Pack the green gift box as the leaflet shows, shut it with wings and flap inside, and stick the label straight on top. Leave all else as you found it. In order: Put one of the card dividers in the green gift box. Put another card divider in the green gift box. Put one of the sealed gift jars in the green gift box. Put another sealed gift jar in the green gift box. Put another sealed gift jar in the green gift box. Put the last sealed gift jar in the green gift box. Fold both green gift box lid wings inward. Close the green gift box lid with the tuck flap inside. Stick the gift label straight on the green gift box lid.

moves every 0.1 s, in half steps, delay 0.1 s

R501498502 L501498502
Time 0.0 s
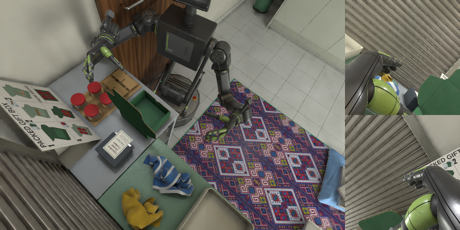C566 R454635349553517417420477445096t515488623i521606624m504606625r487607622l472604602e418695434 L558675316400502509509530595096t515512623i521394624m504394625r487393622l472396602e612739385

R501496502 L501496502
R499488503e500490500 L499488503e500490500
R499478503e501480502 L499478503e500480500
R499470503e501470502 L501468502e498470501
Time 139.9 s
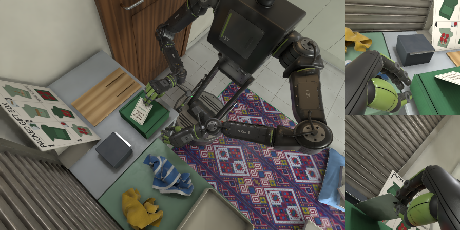C566 R489681343432551448466415460000t515540623i524550625m507550625r490543556l478542551e511677449 L510684310447570547566500575008t515465625i524442626m506442625r490460566l479461559e622618283

R517536514506500494500 L451508536
R517534514505502496500 L451508538
R515530514 L452506536500498500500e415500530
R514526512502500499500 L459506531
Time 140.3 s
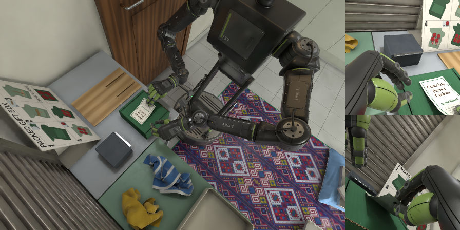C566 R492689347433556451464418456000t515539624i524551625m506550625r490543556l478542551e513678452 L498685319447570547566500575008t515465625i524442626m506442625r490460566l479461560e609622286

R511518509 L473504521
R508510504 L490504509
hold
hold
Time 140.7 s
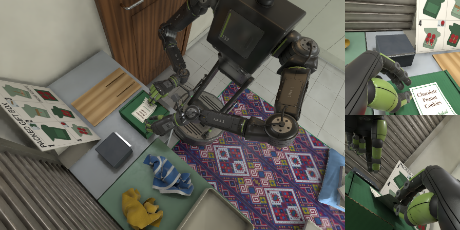C566 R494692349433556451463418456000t515539624i524551625m506550625r490543556l478542551e515679454 L493686322447571547566500575008t515465625i524442626m506442625r490460566l479461560e602622289

hold
L488504514
L470508530
L456514541e420510546
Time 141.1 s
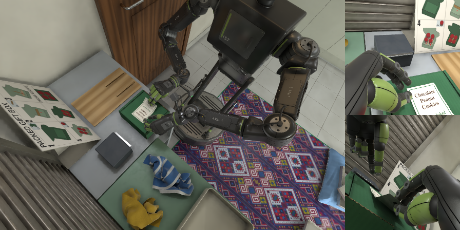C566 R494692349433556451463418456000t515539624i524551625m506550625r490543556l478542551e515679454 L491686325447570547566500575008t515465625i524442626m506442625r490460566l479461560e600623289

L451518545
L461524535
L477526522e456538539
L492516509
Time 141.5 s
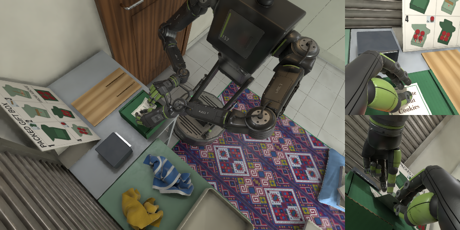C566 R493692349433556451463418456000t515539624i524551625m506550625r490543556l478542551e515679454 L480691333447571547566500575008t515465625i524442626m506442625r490460566l479461560e589629297

hold
hold
hold
L504504501
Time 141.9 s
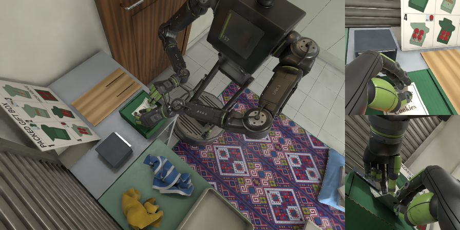C566 R494692349433556451463418456000t515539624i524551625m506550625r490543556l478542551e515679454 L480692334447571547566500575008t515465625i524442626m506442625r490460566l479461560e589630298

L503512501
L502520499498498501500
L504518499
L506518500
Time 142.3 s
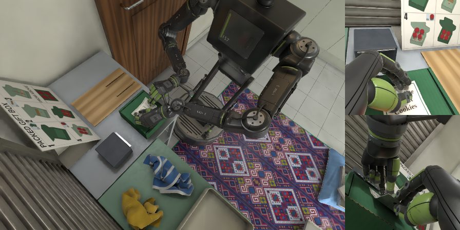C566 R494692349433556451463418456000t515539624i524550625m507551625r490543556l478542551e515679454 L479694334446571546565501576007t515465625i524442626m506443624r490460566l479461560e589632298

L506516500
L506514500m500498502
Rt499509497i499497499m499494497
hold
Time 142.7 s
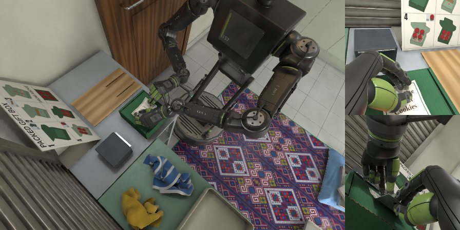C566 R494692349433556451463418456000t515539624i524550625m507551625r490543556l478542551e514679454 L479694334445570545565501576007t515465625i524442626m507443624r490460566l479461560e589633298

Lm499497503
hold
Rt499507498i499498499m500496498 Lm499496503
R501498496t500502499i500499499m500499499 L506514500
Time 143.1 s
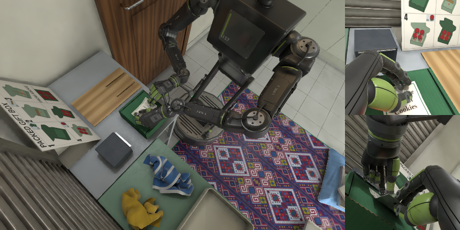C566 R494692349433556451464418456000t515539624i524551625m506551625r490543556l478542551e514679454 L479694334445570545565501576007t515465625i524442626m506443625r490460566l479461560e589633298

R498496494t500499500i500501500m500501500 L506512500
R498492492t500497500i500503500m500503500 Lm499495503
R498488492t500495500i500506500m500505500
R496486493t500490500i500511500m500511500r500498504l500498504e479482513
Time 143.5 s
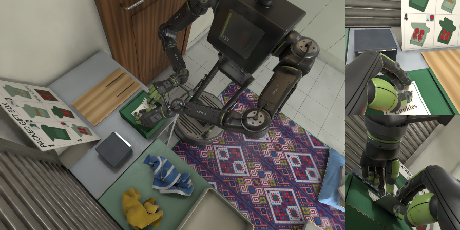C566 R493690348433556451463418456000t515537624i523552625m506553625r490543556l478542551e514679453 L479693334446571545565501576007t515465625i524442626m506443625r490460566l479461560e589632298

R495486491i500508500m500508500r500499503l500499503 L506512498
Rt500488500i500508500m500508500r500498507l501498506 Lm500495503
R501498497t500491500r500500504l501500503
Rt500493500r500500504l500500503 L506510498m500494503
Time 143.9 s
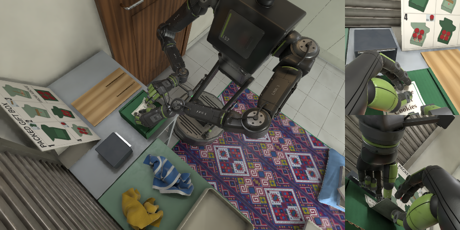C566 R492688346433556451463418456022t515526624i523562625m506563625r490541561l478540556e512678452 L479693334446571546565501576007t515465625i524442626m506443625r490460566l479461560e589632298

R504502501r500500502l500500502
R512502511r500500502 Lm500494502
R522500523t500501500r500500502
R527498527t500502500r500500502l501500501 Lm501493502
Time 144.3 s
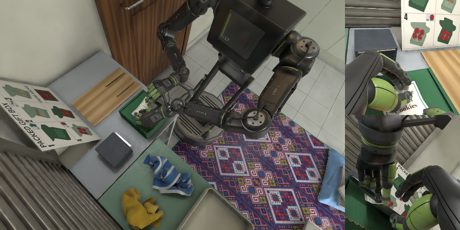C566 R493687348433556451463418456028t515521624i524564625m506564625r490541564l478540558e513678453 L479693334446571546565501576008t515465625i524442626m506442625r490460566l479461560e589632298

R530498528t500507500
R529500527r500499501 L504510499
R524500524
R514500512t500502500 L504510499
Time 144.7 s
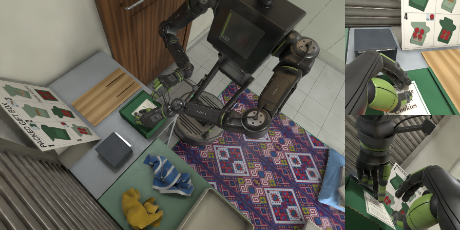C566 R499687355433556451463418456022t515527624i524564625m506564625r490541566l479540559e515678458 L480694334446571546565501576008t515465625i524442626m507442625r490460566l479461560e589632298

Lm500494503
hold
hold
R506502519497504505500t500499500i500502500m500502500
R511506541497510509500 Lm499494503
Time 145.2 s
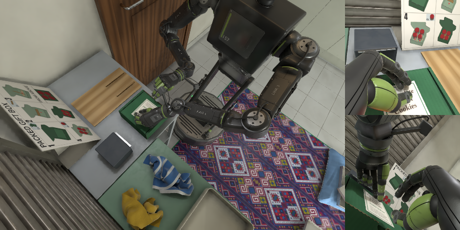C566 R500686356433556451463418456021t515528624i524564625m506564625r490540566l479540559e516678459 L480694334446571546565501576008t515465625i524442626m507441625r490460566l479461560e589632298

R513522548495512512500e504484547
R510538545495512512500
R502562527499510509500
R499580504
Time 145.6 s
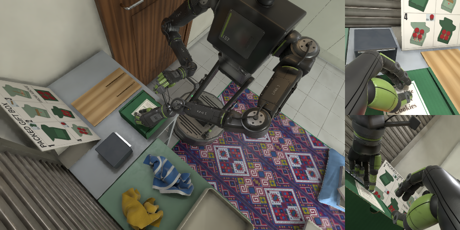C566 R501690366425549455467414461024t515527624i524566625m506566625r490540566l479540559e519678465 L480693334446571545565501576008t515465625i524442626m506441625r490460566l479461560e589632298

R496574495
R496558493 Lm500495504
R495536489
R491516486
